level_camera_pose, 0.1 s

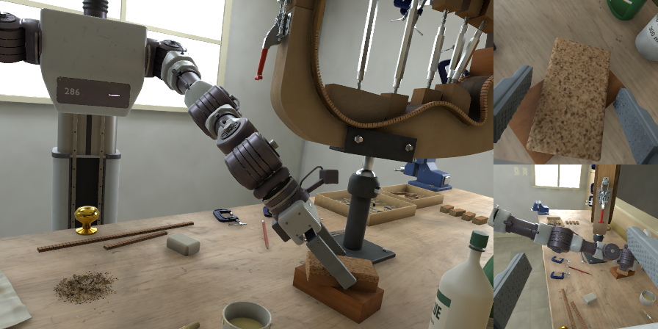R -439 -152 659, 92 7 38, 38 -34 -86, 104. L 190 266 567, 73 68 -7, -10 0 -99, 88. Camera 326, 2 20 98, 99 -12 0
R390462415592507538538466414104 L547566392573568493490500401088

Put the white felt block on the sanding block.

L547565392
